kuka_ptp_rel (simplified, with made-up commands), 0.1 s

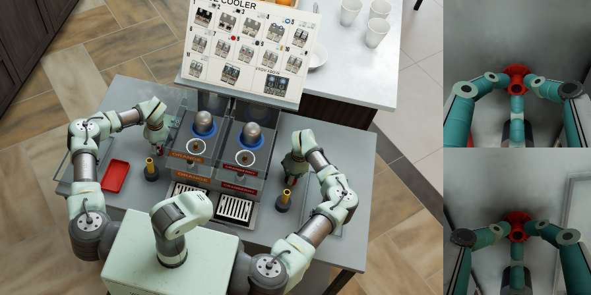R joints 70 32 -87 65 -129 91 -48, 594 -260 31, 1 0 -100, -57 -82 0, 21, tips 0 -18 147, 16 9 147, -17 9 147. L joints 76 33 -99 68 -119 83 -42, 583 261 28, 0 0 -100, 57 -82 0, 21, tips 0 18 147, 16 -9 147, -16 -9 146. Torso joints 383. Base. Camera -300 -156 1512, 54 10 -84, 25 -97 4

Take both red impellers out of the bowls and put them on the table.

R: PTP_REL {A1 1.05, A2 0.53, A3 -0.18, A4 1.16, A5 0.12, A6 1.09, A7 0.09}
R: GRIP(28.5)
R: SET_thumb({thumb_x 0.0, thumb_y -1.7, thumb_z 0.0})
R: SET_index({index_x 1.2, index_y 0.9, index_z 0.0})
R: SET_middle({middle_x -1.2, middle_y 0.3, middle_z 0.0})
L: PTP_REL {A1 1.02, A2 0.43, A3 -0.08, A4 1.06, A5 0.05, A6 0.98, A7 0.32}
L: GRIP(27.6)
L: SET_thumb({thumb_x 0.0, thumb_y 1.8, thumb_z 0.0})
L: SET_index({index_x 1.1, index_y -0.8, index_z 0.0})
